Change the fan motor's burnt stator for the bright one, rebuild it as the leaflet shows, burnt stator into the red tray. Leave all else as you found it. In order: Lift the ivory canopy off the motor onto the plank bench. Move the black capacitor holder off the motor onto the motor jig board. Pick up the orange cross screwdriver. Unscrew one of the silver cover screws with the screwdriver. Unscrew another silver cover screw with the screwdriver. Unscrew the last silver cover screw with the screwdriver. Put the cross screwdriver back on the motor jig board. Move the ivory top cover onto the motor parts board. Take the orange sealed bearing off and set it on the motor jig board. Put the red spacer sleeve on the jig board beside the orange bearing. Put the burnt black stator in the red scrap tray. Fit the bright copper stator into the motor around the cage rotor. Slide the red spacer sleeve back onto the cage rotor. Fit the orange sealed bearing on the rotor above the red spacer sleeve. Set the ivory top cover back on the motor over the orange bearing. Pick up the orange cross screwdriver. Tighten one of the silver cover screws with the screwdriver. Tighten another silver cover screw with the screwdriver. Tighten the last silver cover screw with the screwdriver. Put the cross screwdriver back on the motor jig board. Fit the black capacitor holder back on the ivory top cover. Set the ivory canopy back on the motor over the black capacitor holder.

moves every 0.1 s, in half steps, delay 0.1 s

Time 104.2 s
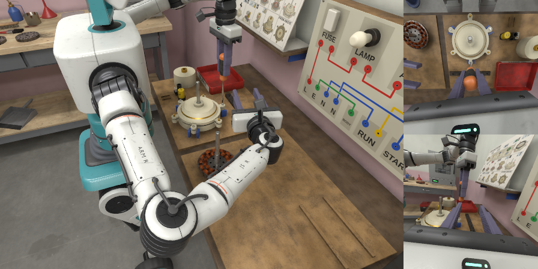C542 R534612419494506600600499506054e485598299 L520615455500600500464500593029e478564515

L500506500500562500500
L500512500500514500500
L499510498500458500500
L501504502500416500500
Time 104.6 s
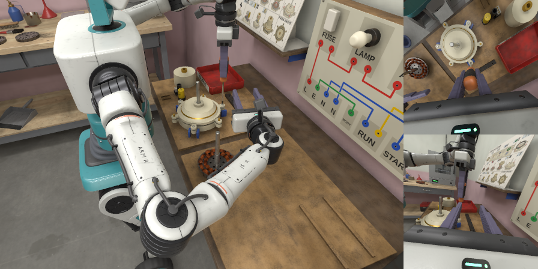C542 R534612419494506600600499506054e485598299 L520616455500600500509500600029e478566515

L500504500500398500500e496486501
L500504500500392500500
L500504500500390500500
L501504504498392501500e494486502
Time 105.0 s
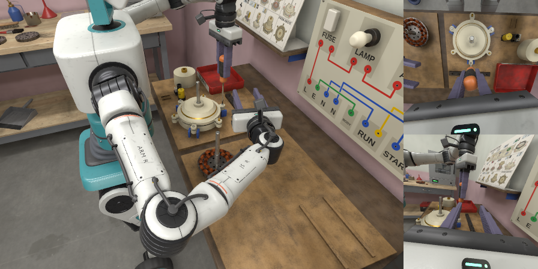C542 R534612419494506600600499506054e485597300 L520616455501600500443500582029e477563515

L501504504498392501500
L500504500500392500500
L498504501500392500500e497482497
L498504501500392500500
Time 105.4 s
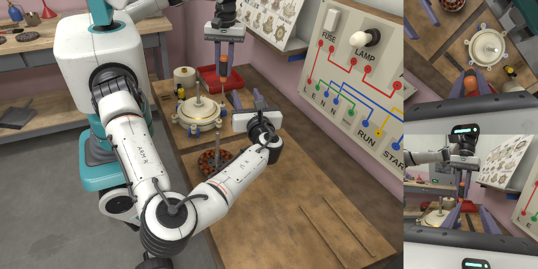C542 R534612419494506600600499506054e485598299 L520616455500600500401500515029e476561515

L498504501500392500500
L502504499501392502500e494482495
L501504498501392502500
L498504499500390500500
